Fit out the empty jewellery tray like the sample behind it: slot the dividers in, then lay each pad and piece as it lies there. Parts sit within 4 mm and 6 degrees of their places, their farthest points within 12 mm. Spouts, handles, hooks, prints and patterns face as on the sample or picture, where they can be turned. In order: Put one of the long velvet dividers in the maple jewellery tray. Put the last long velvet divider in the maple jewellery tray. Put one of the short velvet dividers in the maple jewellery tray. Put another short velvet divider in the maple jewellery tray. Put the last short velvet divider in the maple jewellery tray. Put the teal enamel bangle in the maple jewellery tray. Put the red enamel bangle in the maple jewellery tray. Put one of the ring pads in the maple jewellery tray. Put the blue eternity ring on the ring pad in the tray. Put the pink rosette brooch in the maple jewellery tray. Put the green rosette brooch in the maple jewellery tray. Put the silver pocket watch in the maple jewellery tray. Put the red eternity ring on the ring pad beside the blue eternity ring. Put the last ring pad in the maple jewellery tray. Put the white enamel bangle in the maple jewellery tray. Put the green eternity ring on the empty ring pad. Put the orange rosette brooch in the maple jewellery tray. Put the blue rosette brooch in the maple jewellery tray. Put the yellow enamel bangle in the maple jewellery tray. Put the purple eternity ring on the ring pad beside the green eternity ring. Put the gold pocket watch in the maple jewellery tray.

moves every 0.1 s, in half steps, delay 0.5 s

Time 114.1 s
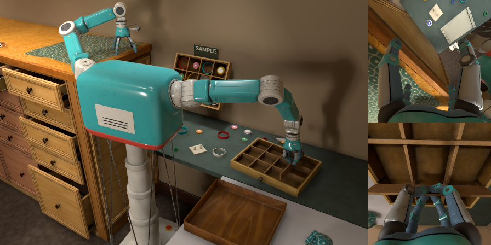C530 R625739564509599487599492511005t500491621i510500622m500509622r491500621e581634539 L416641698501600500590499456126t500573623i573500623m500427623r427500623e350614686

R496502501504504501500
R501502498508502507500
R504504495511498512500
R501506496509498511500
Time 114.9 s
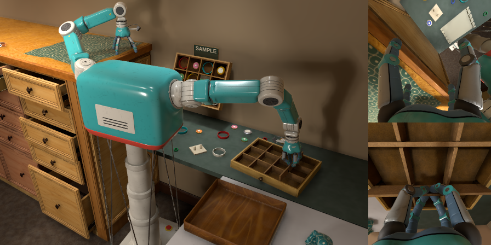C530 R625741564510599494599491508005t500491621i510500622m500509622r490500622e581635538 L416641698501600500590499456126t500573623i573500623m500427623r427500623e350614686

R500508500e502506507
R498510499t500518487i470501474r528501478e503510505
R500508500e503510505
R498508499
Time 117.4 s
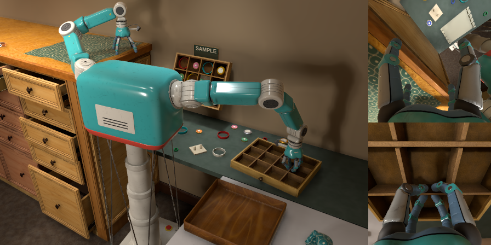C530 R626744564504600499600496508014t500487621i515500622m500514623r485500622e582637539 L417641698501600500590499456126t500573623i573500623m500427623r427500623e350614686

R485484510500496500500t500489501i510500501m500510501r489500501
R459466528500490500500t500481500i518500500m500518500r482500500
R435466544500486500500t500475500i525500500m500525500r475500500
R422478554500482500500t500473500i528500500m500528500r472500500
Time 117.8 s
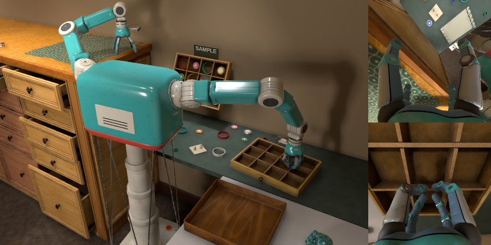C530 R625742564504600499600496508018t500485622i516500622m500516623r485500622e582636538 L417641698501600500590499456126t500573623i573500623m500427623r427500623e350614686

R416490561500480500500t500473500i529500500m500529500r471500500
R413496562499480502500t500479500i523500500m500523500r477500500
R412498560499480502500
R412496560499480502500i507500499m500507499
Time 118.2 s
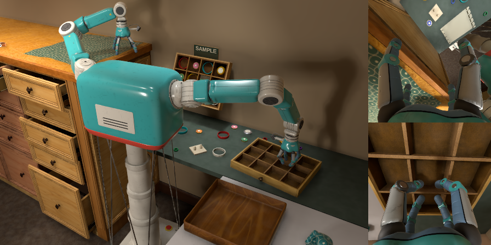C530 R617738569504600499599496514050t500467623i531500623m500531623r469500623e580631536 L416641698501600500590499456126t500573623i573500623m500427623r427500623e350614686

R414496558499480502500e510504536
R414498558499478502500e512510543
R414498560500478500500r499500500
R412500558499480502500
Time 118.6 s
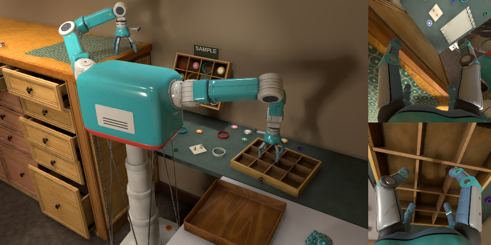C530 R599737583504600499596497529107t500439624i560500624m500560624r440500623e580631537 L417641698501600500590499456126t500573623i573500623m500427623r427500623e350614686

R414498560499480502500
R414496560499480502500
R414496560500480500500e505522576
R414498560500480500500
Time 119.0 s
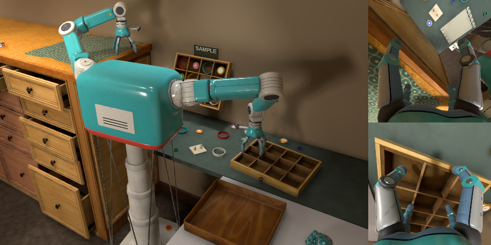C530 R580737596503600499590497544111t500438623i562500623m500563623r438500623e583633545 L417641698501600500590499456126t500573623i573500623m500427623r427500623e350614686

R414498558499480502500
R414498558499480502500
R416498559500480500500
R416496561502480501500e475520593
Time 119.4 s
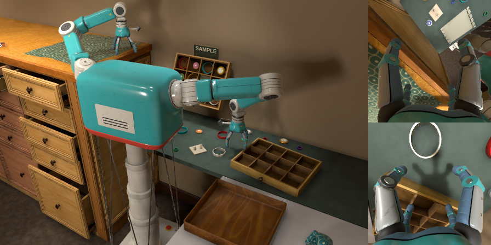C530 R561737610503600499582498557111t500438623i563500623m500563623r438500623e585638560 L416641698501600500590499456126t500573623i573500623m500427623r427500623e350614686

R414496560501480502500
R414498558499480502500
R414498558500480500500
R414498560502480501500
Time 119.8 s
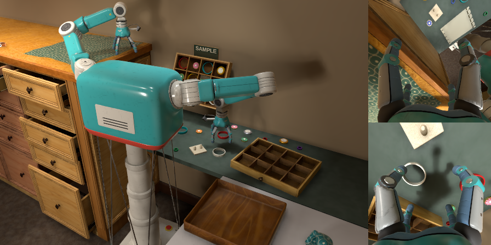C530 R542737624502600499572499569111t500438623i563500623m500563623r438500623e582645579 L417641698501600500590499456126t500573623i573500623m500427623r427500623e350614686

R414498560499480502500e441518581
R414500560499480502500e433514579
R419506556502480501500e432520568
R427516550502482501500e436522556
